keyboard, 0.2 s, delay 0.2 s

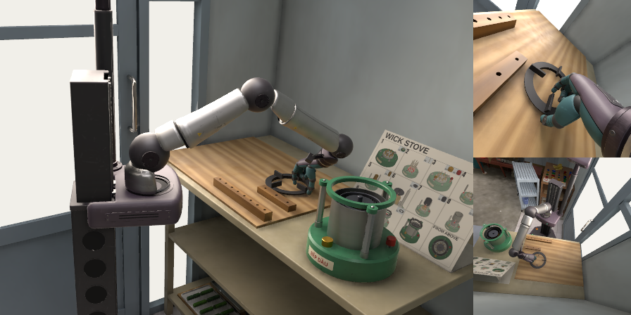R 276 741 1629, -6 99 9, -58 -11 80, 39, tips 15 10 125, 15 84 125, 6 44 74, -10 40 66, -22 39 60. Base. Camera 776, 2 37 93, 100 -6 0

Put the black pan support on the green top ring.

> x10 thumb 0 2 0 index 0 -3 0
